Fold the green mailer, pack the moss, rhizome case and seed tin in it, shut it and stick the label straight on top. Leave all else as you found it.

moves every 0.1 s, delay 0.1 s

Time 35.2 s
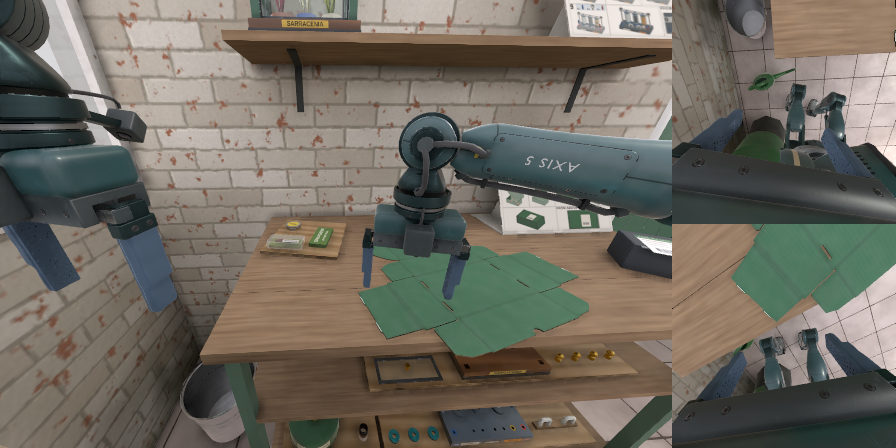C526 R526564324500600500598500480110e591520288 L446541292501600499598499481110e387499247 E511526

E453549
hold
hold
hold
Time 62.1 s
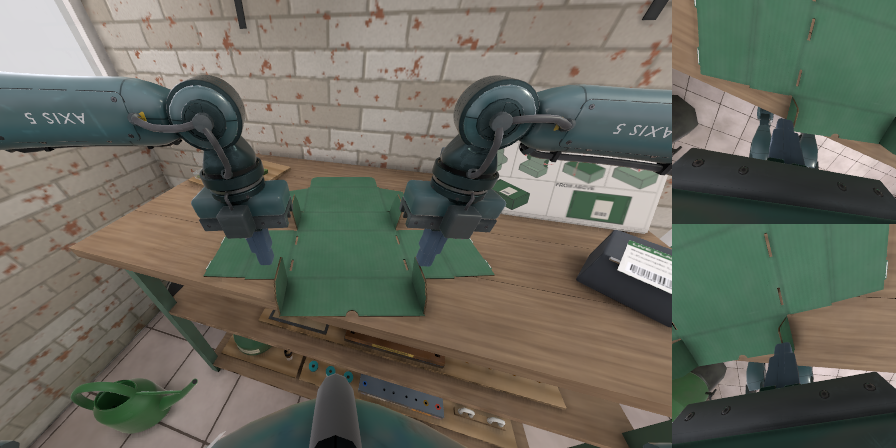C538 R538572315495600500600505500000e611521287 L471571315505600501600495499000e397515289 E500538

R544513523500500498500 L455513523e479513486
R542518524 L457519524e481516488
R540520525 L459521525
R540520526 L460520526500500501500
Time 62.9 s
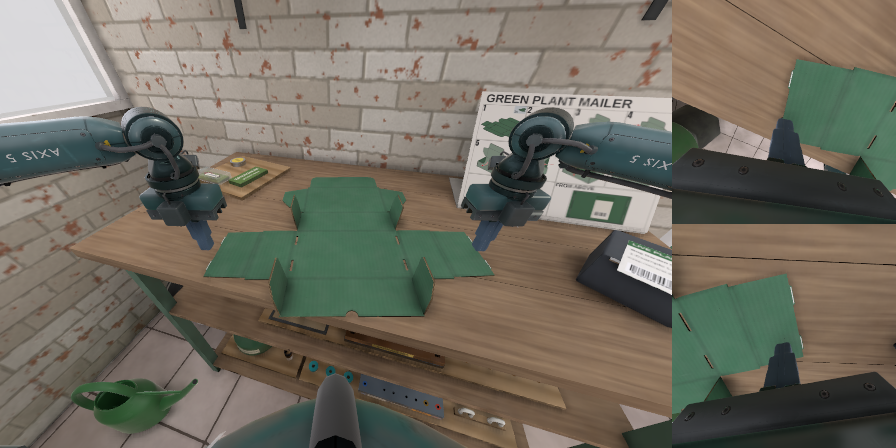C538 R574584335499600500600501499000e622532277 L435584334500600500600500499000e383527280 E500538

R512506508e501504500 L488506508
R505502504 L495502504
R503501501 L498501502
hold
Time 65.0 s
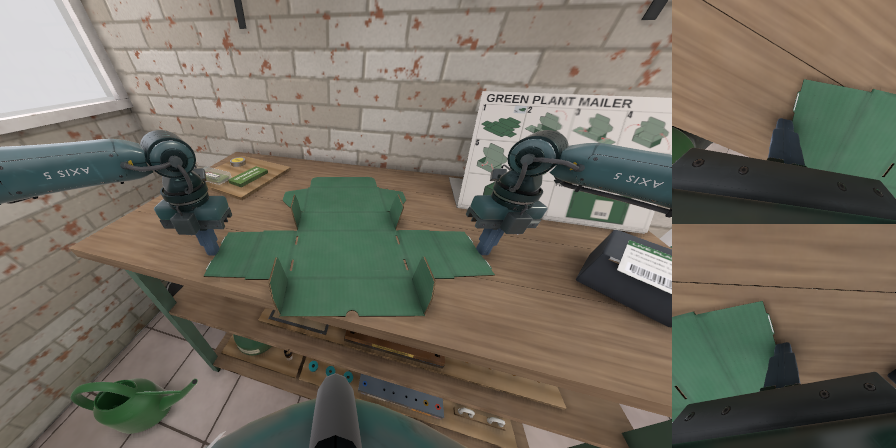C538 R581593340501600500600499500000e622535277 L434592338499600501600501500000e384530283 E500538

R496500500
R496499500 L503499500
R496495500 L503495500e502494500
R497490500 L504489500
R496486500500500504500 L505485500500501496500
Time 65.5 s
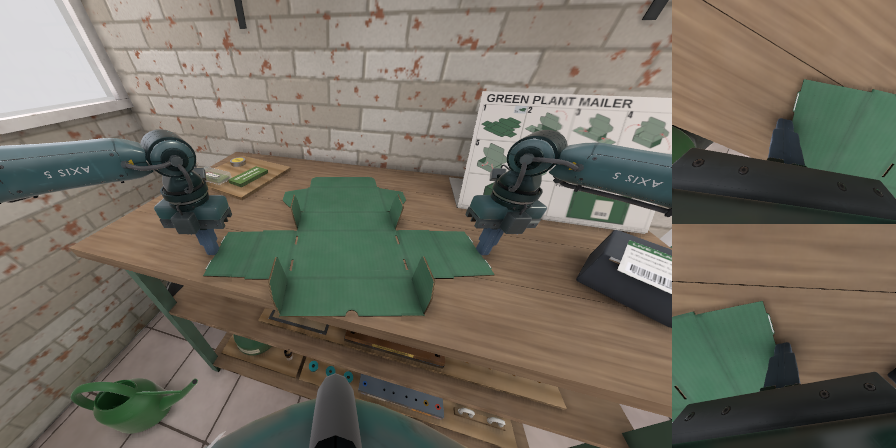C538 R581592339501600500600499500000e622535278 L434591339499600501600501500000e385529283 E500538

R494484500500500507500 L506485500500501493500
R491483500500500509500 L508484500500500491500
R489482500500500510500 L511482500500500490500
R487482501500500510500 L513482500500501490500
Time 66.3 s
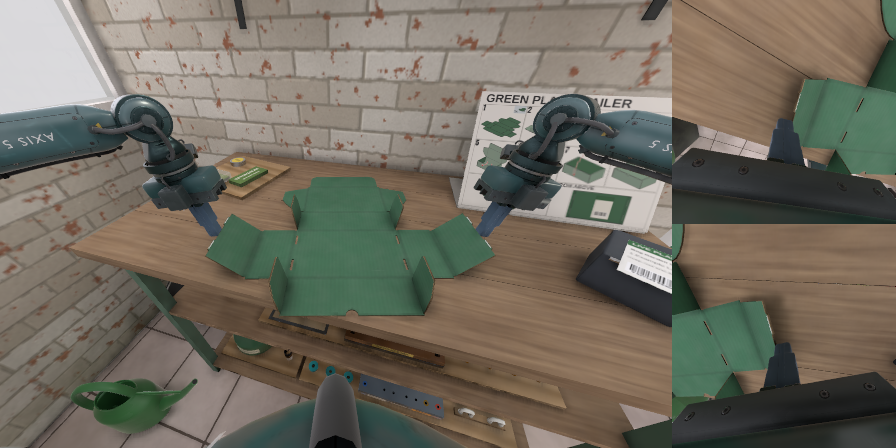C538 R575578340483598500598517500000e623533276 L441578339517599501599483500000e383527281 E500538

R494496501e499495500 L505497500
R502496500500500499500 L497497500500500501500
R508495500500500496500 L491495500500500503500
R513492500501500494500 L487492500500500506500
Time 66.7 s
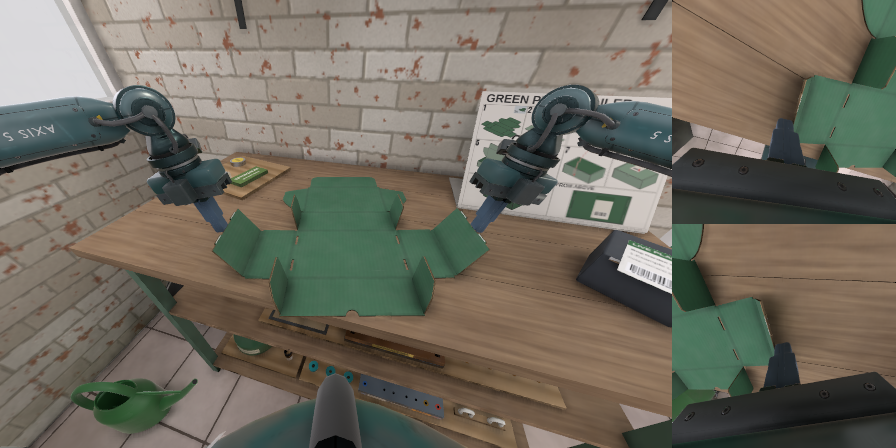C538 R572576340480598500598520500000e622531277 L444576339519598501598481500000e384526282 E500538

R511492501501500492515 L487491497500500508500
R494495500500500493500 L500496481500500507500
R473499500500500495529 L514502464500500505500e495493490
R463501500500500497500 L520505455500500503500
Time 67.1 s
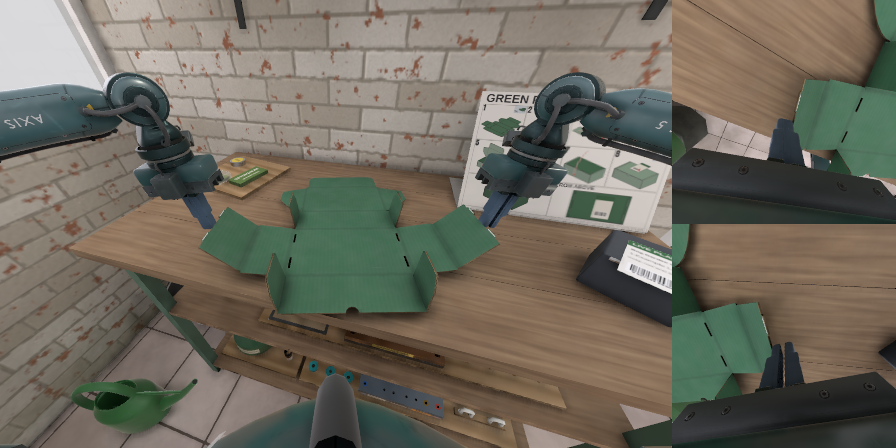C538 R575573340489599500599511500005e621529278 L440573337511599501599489500000e384524280 E500538

R461502499500500497526 L522505453500500503500
R461504499500500497500 L523506453499500503500
R461503500500500498523e478490520 L523506453499500503500
R462502500500500498500 L524506455499501503500
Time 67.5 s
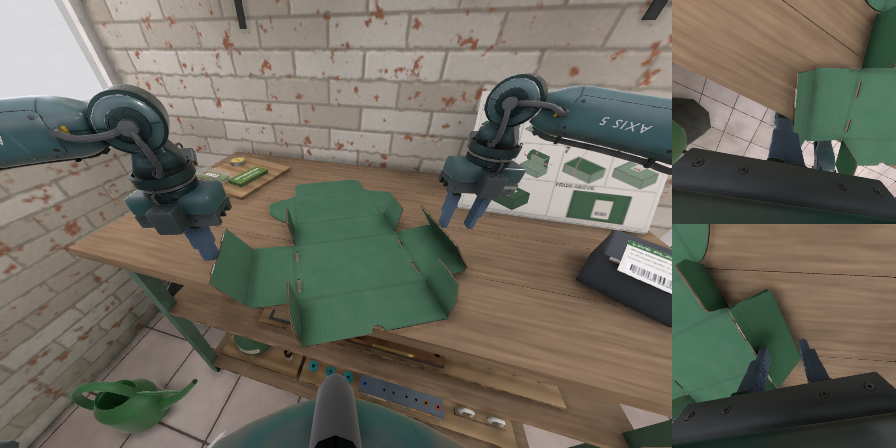C538 R558574340495600500600505500044e613526287 L449575316504600501600496500000e382522277 E500538

R462502500500500497520 L527508459500501503500e513486510
R461506500500500498500 L534513470e523485520
R460509499500500498518 L541519481e533487530
R457515498 L545522490e541492536
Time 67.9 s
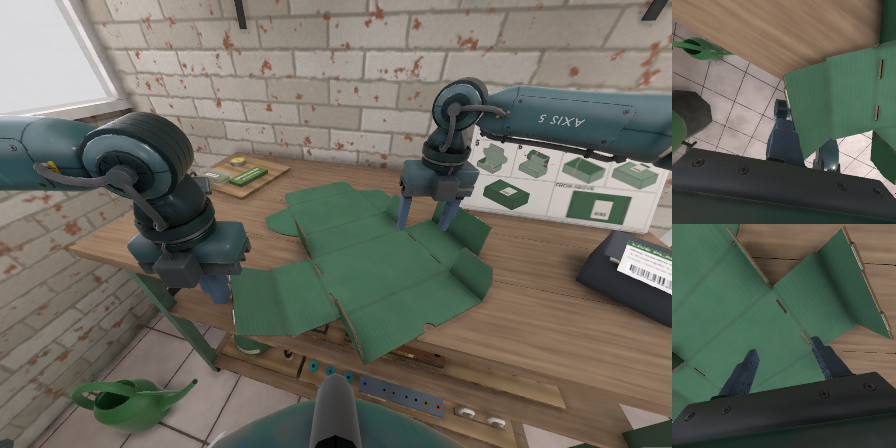C538 R541576340499600500600501500073e602523295 L461579299499600501600501499000e388517282 E500538

R454521497500500499518 L543522495e543496534
R456523496500500499500 L528514499
R463520497 L511505501
R474513497
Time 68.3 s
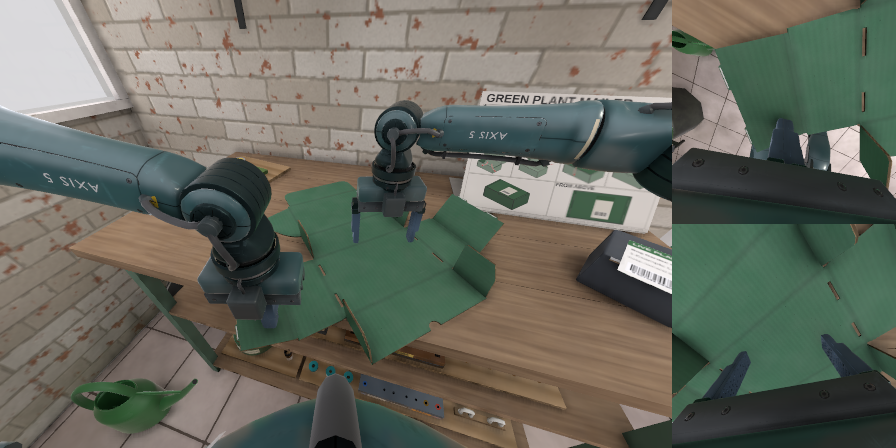C538 R522583338501600500600499500100e588524304 L477587296499600501600501499000e404515294 E500538

R485508499
R493504500
R498501500500500500500
hold
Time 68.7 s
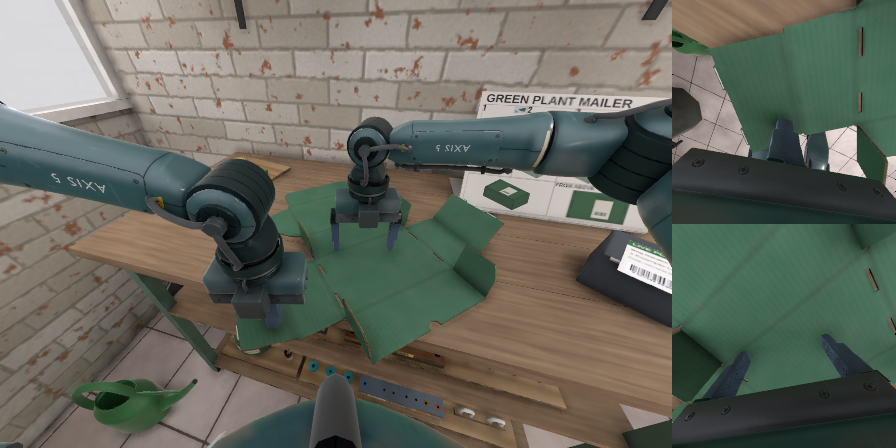C538 R515588338502600500600498500100e582525307 L477587296500600501600500499000e404515295 E500538

R500500500
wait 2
R510502497500493500500 L515500493500495500500
R520503493500485500500 L530501487500490500500
R525504492500482500500 L537501484500488500500
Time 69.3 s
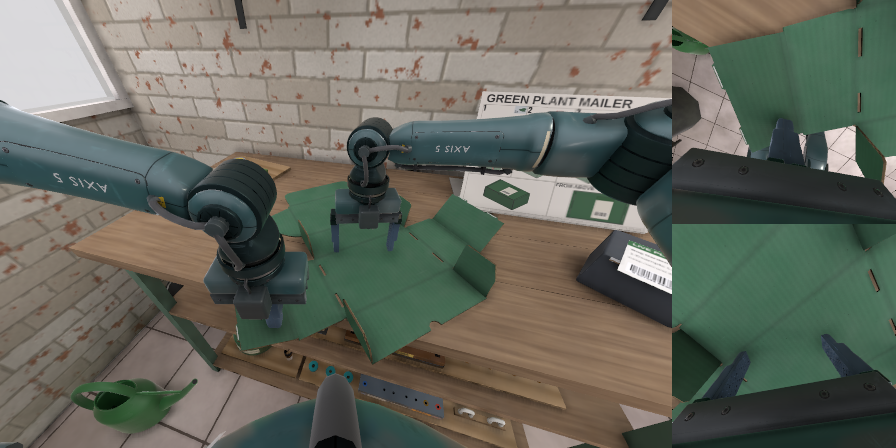C538 R516588337502600500600498504100e584526306 L480587295500600501600500502000e407514296 E500538

R524504492500481500500 L537501484500487499500e542487511
R523504492500482500500 L536501484500487499500
R523505493500483500500e521502489 L536501484500488500500
R517508495500487500500 L536501484500488499500
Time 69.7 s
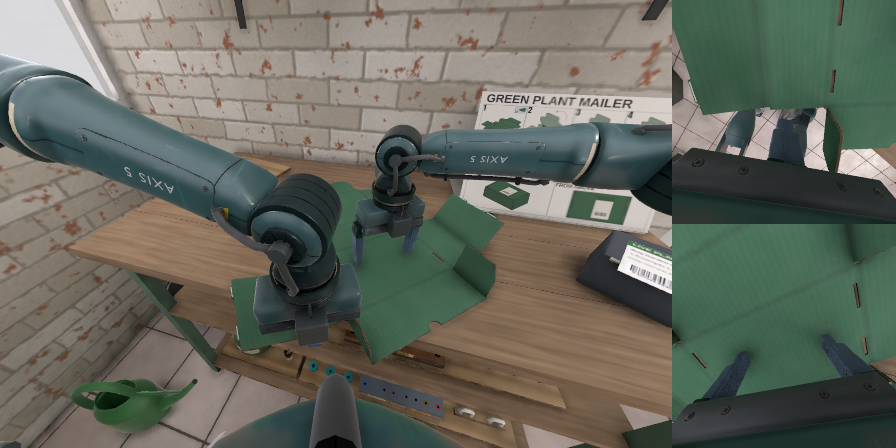C538 R526590334502600501595498531100e593528302 L495588288500600501598500521000e425509301 E500538

R510511497500492500500 L536501484500488499500
R505514498499496500500 L536501484500488499500
R503517498 L533501486500489500500e539493496
R503518498 L520502495500493500500
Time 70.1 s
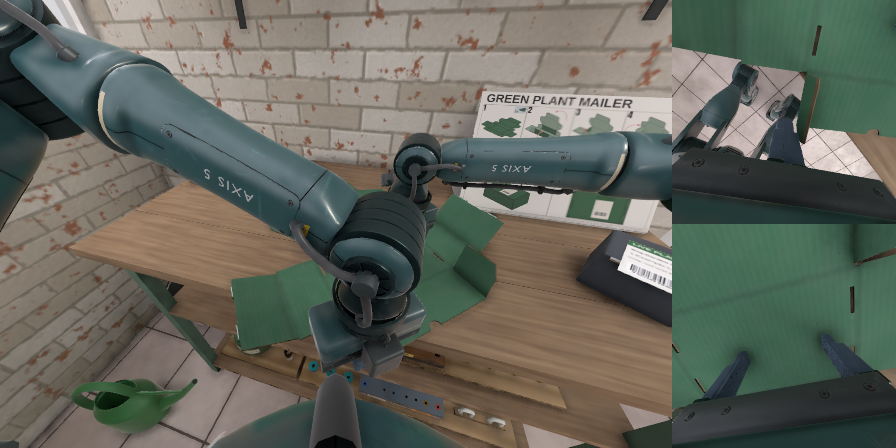C538 R531592333500600501590500543100e598529300 L510588282500600501593500538000e443507303 E500538

L505502504
L497496509
L496489508
L497485508
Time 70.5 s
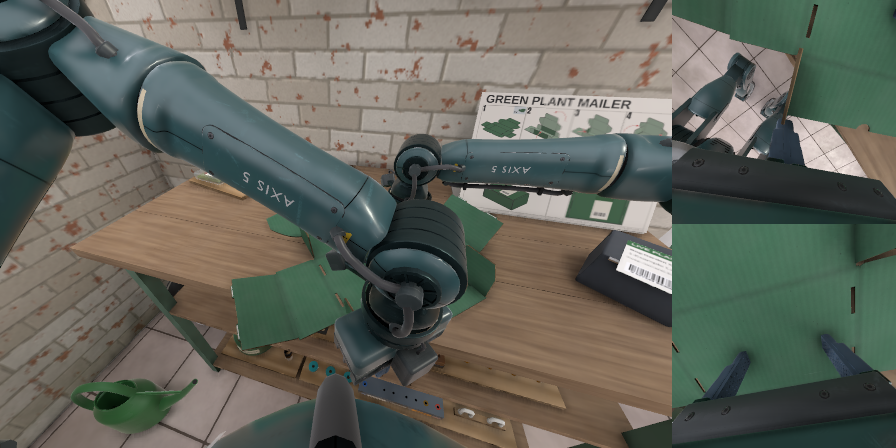C538 R531592333499600501590500543100e599529300 L515588281500600501590500544000e448506302 E500538

L497484509
L495484512
L494484516
L492485519
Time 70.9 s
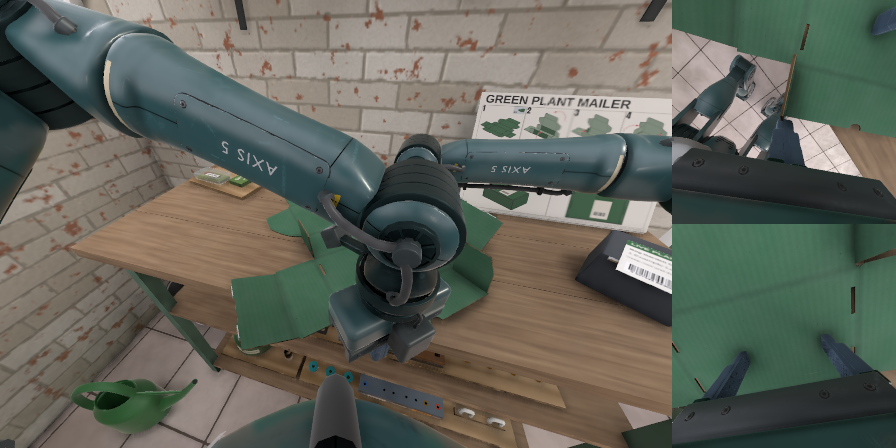C538 R531592333499600502590500543100e598529301 L513581284500600500590500543000e443504302 E500538

L491487521
L490490523
L489493524
L488496525
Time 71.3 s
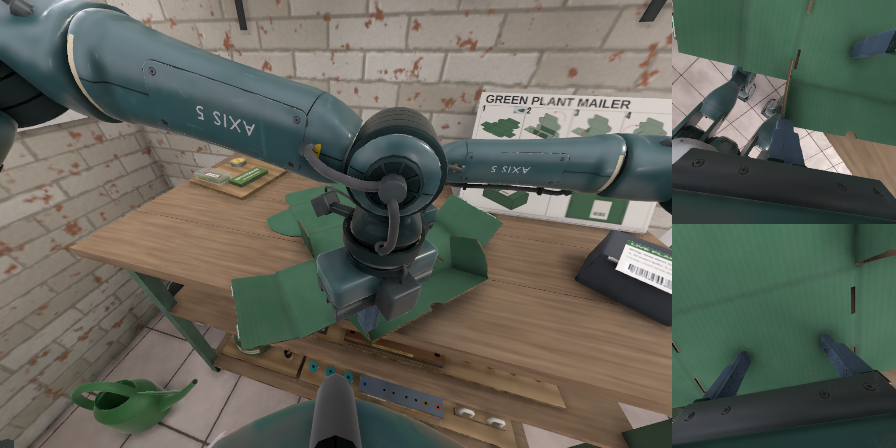C538 R531592333499600502590500543100e598529301 L510575290500600500590500543000e437504301 E500538

L488499526
L488503526
L489506524e490504501
L491507520
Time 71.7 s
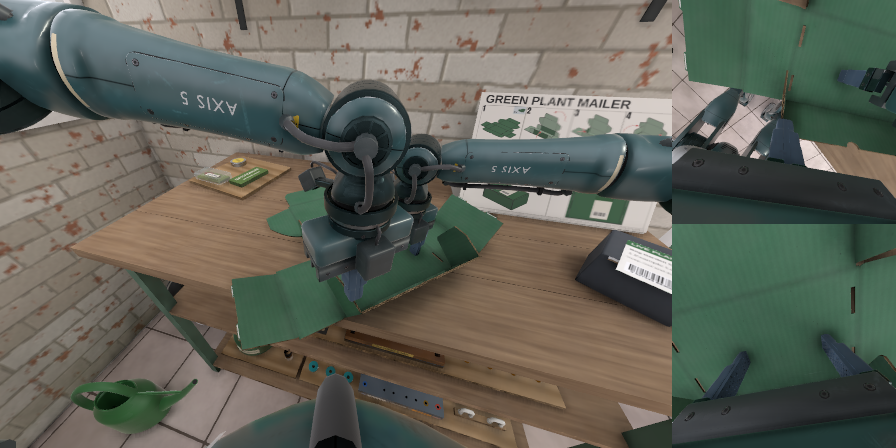C538 R531592333499600502590500543100e598529301 L506572299501600500590499543000e432506301 E500538

L492503517
L488490520
L483477527
L479481536501500501500
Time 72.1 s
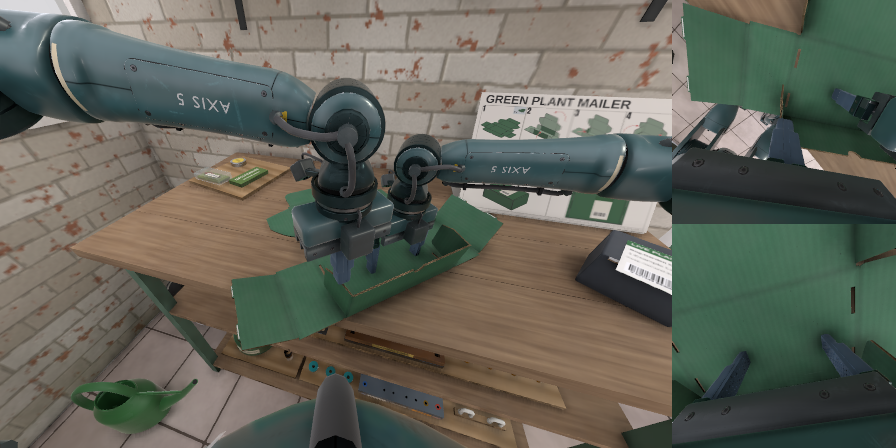C538 R531592333499600501590500543100e598529301 L502571306500600501590500543000e428507301 E500538

L478494542502500502500
L478502546503500502500e490506500
L479503547503500502500
L479502546503500502500
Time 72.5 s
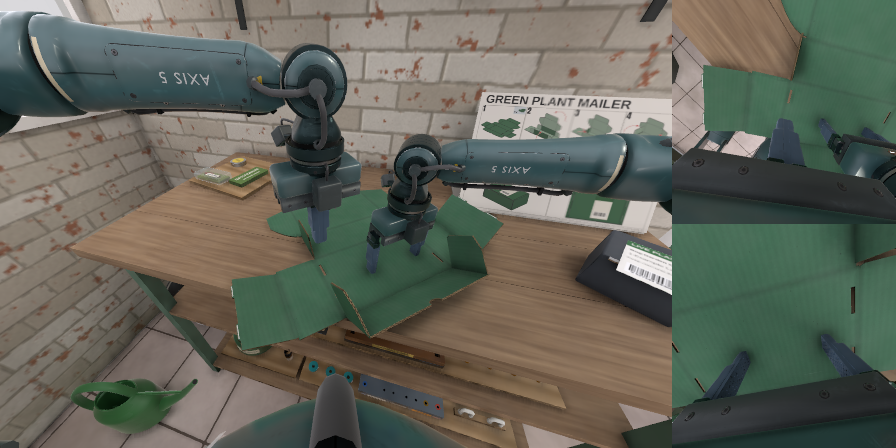C538 R531592333499600501590500543100e598529300 L493566323499600503590500543000e422509300 E500538

L478503546503500502500
L478504546503500502500
L479508545503500501500
L485520537500500500500
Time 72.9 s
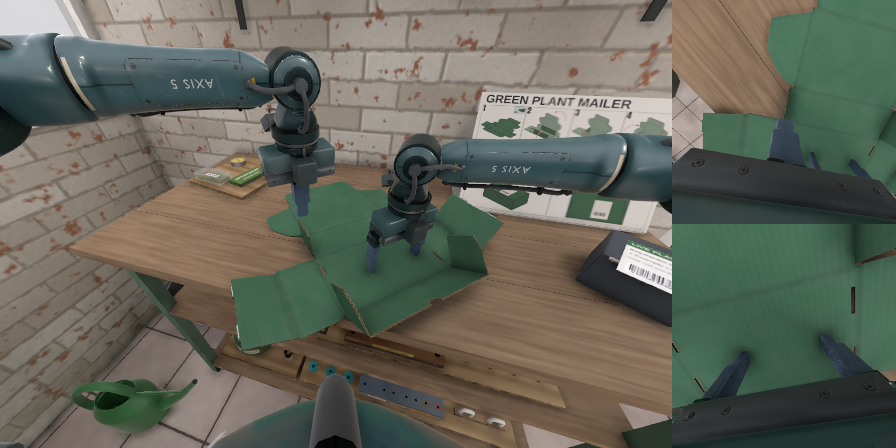C538 R531592333499600501590500543100e598529300 L484567342496600507590500543000e420513302 E500538

L491533527497500499500e504517509
L497539517495500498500
L500537511495500498500
L501528506497500498500
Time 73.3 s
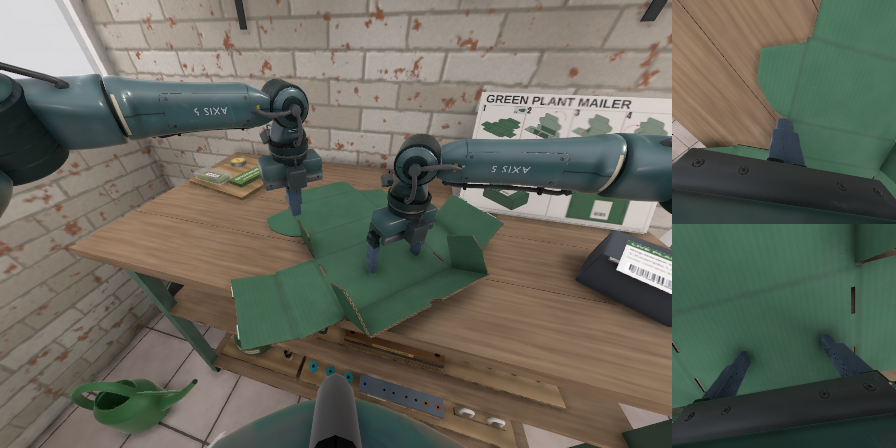C538 R531592333499600501590500543100e598529300 L479578354498600504590500543000e421520305 E500538

L501516503498500499500
L500507502
L501504502
hold
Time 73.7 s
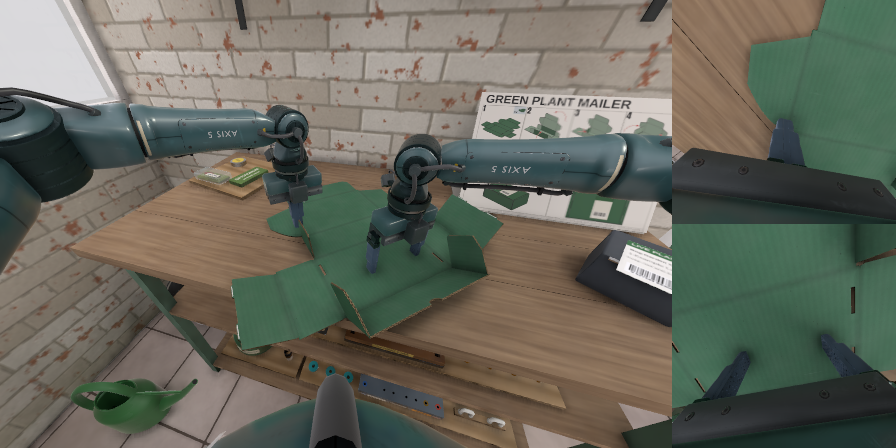C538 R531592333499600501590500543100e598529300 L479586355500600500590500543000e422525307 E500538

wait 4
L500501502
hold
L501502502
hold
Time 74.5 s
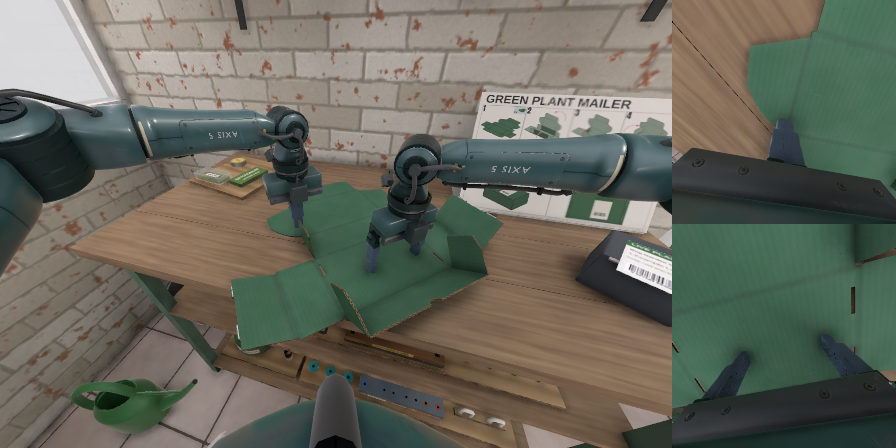C538 R531592333499600501590500543100e598529300 L479587356500600501590500543000e422525307 E500538

hold
L503504495
L505506490
L505500491
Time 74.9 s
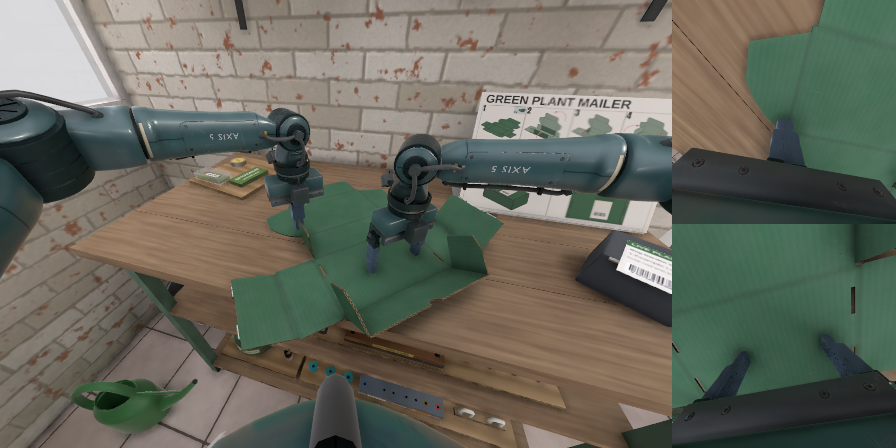C538 R531592333499600501590500543100e598529300 L480588354500600501590500543000e422525307 E500538

L504491494
L504486494502500501500
L505486493503500502500
L507486489505500502500
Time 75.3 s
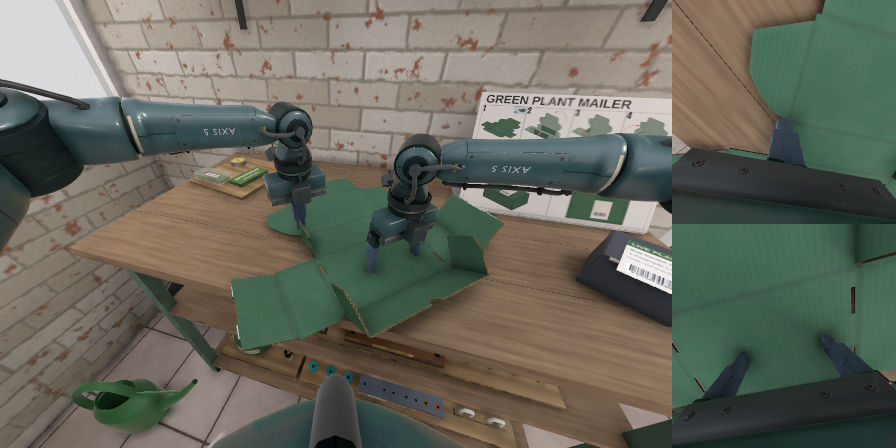C538 R531592333500600501590500543100e599529300 L481583351499600503590500544000e421523306 E500538

L509485486505500502500
L510486484505500503500
R503518499 L511489482506500503500
L512492480506501503500
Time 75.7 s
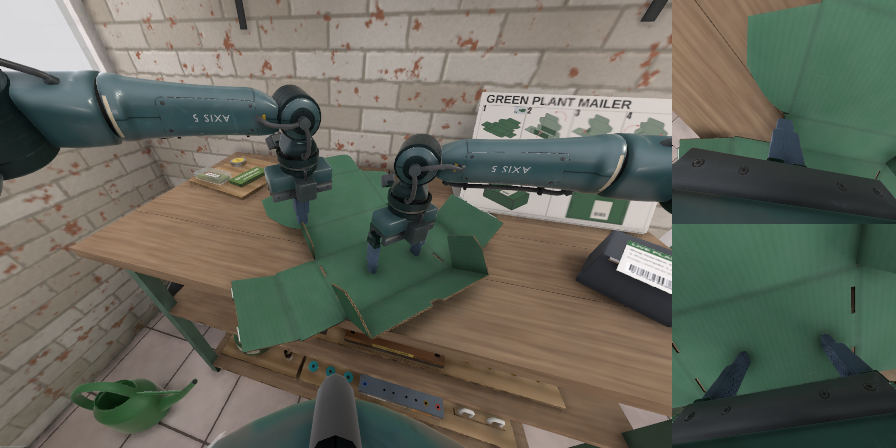C538 R531592333500600501590500544099e599529300 L483577346494599513590500544000e421517304 E500538

L513495479505501503500e506485494
L513499478504500503500
L513503478505500502500
L513507478505501502500
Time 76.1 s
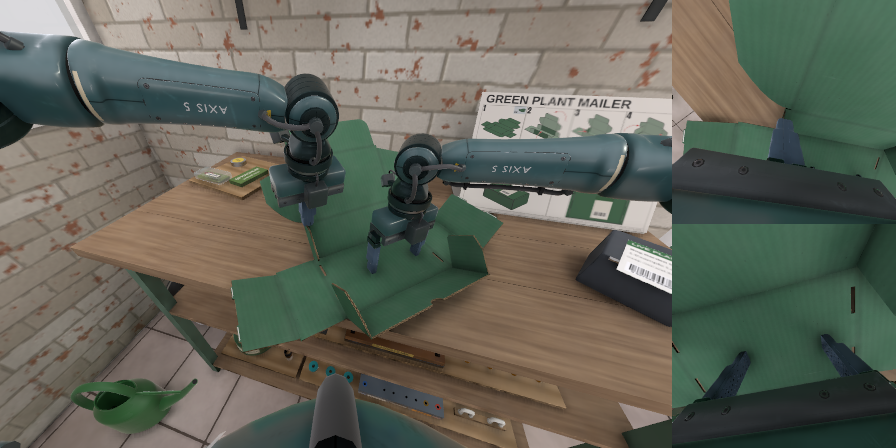C538 R531592333500600501590500544099e599529301 L487572338489597524590500544000e423510301 E500538

L512511480504501502500
L510514484503501502500
L507515488502500502500
L505515493
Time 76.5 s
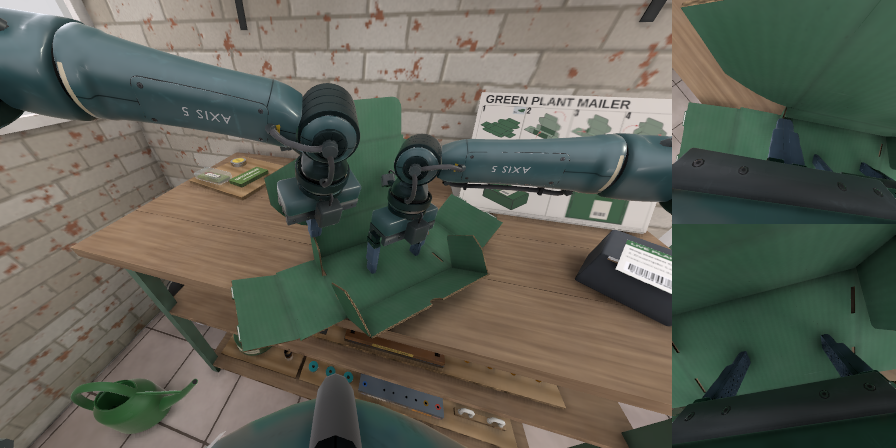C538 R531592333499600502590500544099e599529301 L491572331485594532590499544000e427506300 E500538

L503514497
hold
hold
R503516499
R503514499 L501509500498501499500
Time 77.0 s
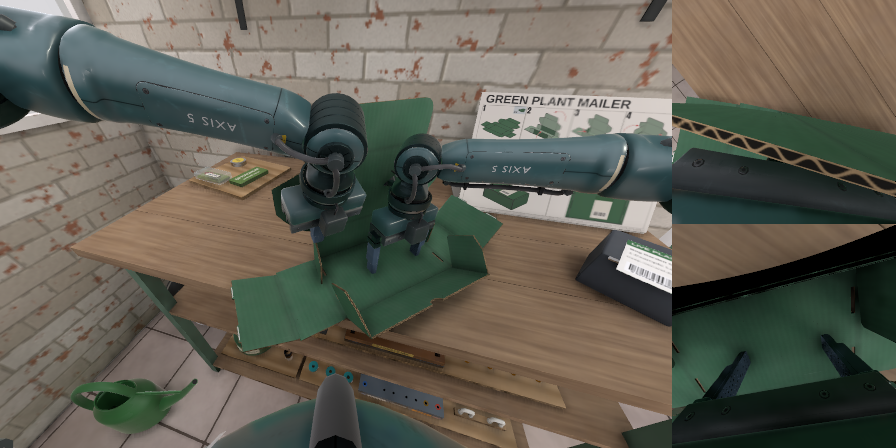C538 R531592333499600501590500544099e599529301 L492573329484593533590500544000e428505300 E500538

R500514500499502498500 L497509504498503500500
R495514502499505498500 L493509508498505500500
R489514504499508498500 L487510516499507500500
R482514508500511498500 L481511522499509500500
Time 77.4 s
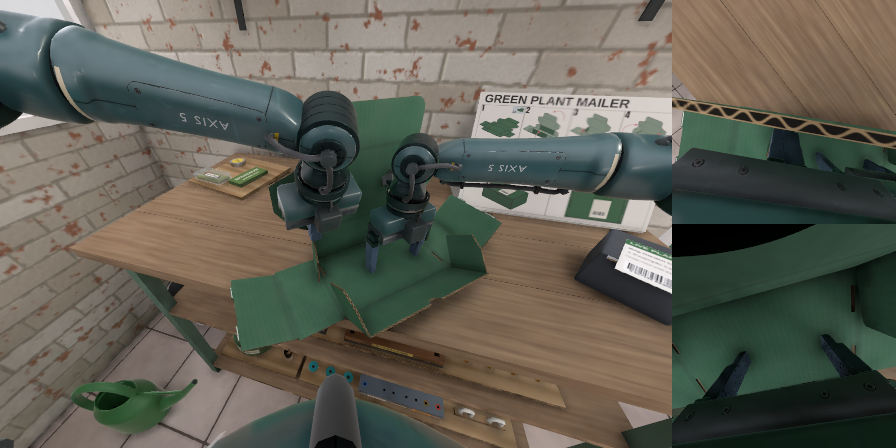C538 R530592333500600500591500542099e597529302 L490573331486593533592499539000e426506300 E500538

R477514511501514498500 L477512526498511500500
R474514512501515498500 L476514527497512501500
R473514513501515499500 L477514528498512501500e480512499
R472514513500516498500 L480512527498513500500e482511498
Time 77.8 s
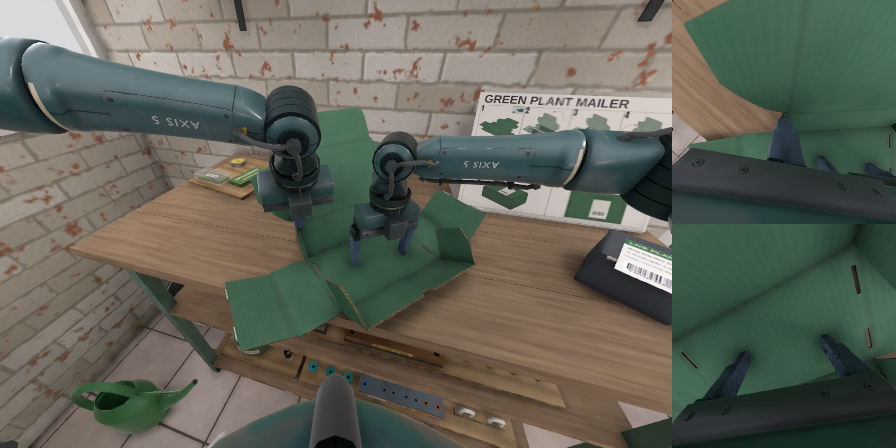C538 R522592336500600500596500527099e591529305 L482573341491593535597500524000e417509299 E500538

R474514512500515498500 L481508526499512500500
R477514510500514498500 L482504524499511500500
R480514509500513498500 L485502522499510500500
R482514507500511498500 L487502518500509500500
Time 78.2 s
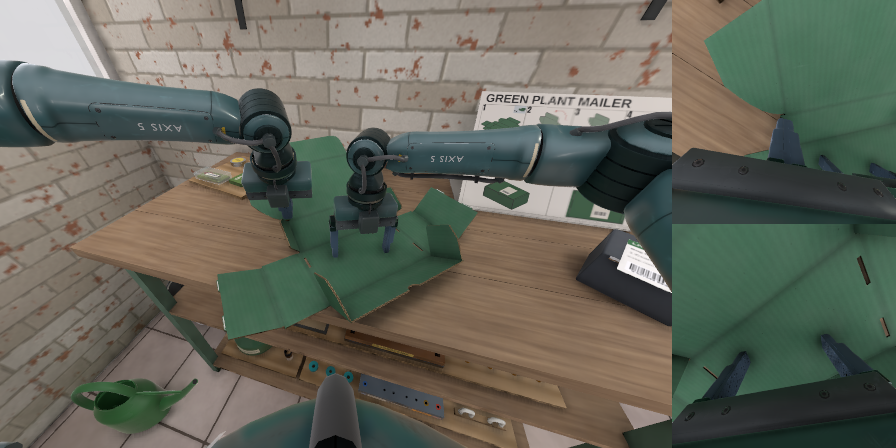C538 R513592340500600500600500510099e581529308 L474575350497594535600500508000e410513298 E500538

R487514505500508498500 L491502514500506500500
R490514504500506498500 L494502510500504500500
L497502505
hold
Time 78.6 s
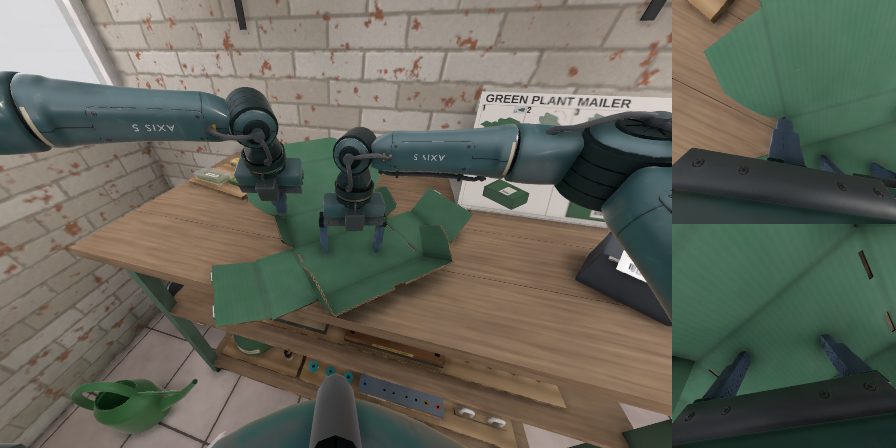C538 R508592341500600500600500502099e576529310 L471575355500594535600500499000e407516298 E500538

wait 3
L499502502
L499503502
hold
hold
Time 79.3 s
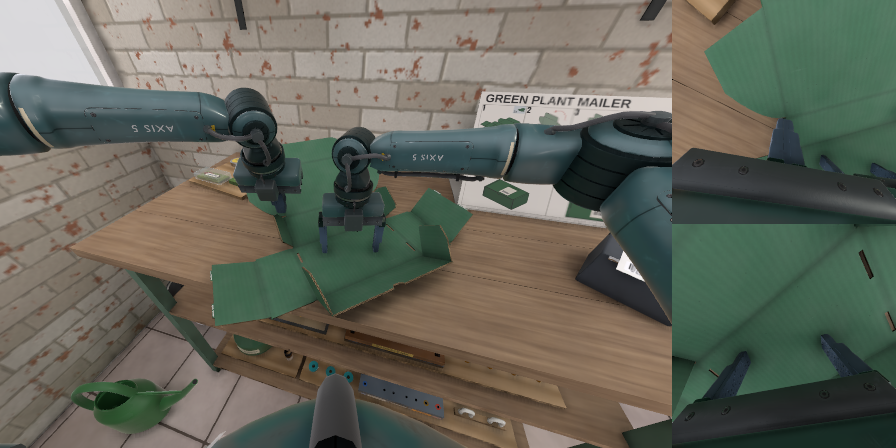C538 R508592341500600500600500502099e576529310 L471575355500594535600500499000e407516298 E500538

hold
R499508501 L488500497493496501500
R499503501 L478499491486493502500
R499497500e495493500 L477498483484492502500
R500492500 L482498475485492501500
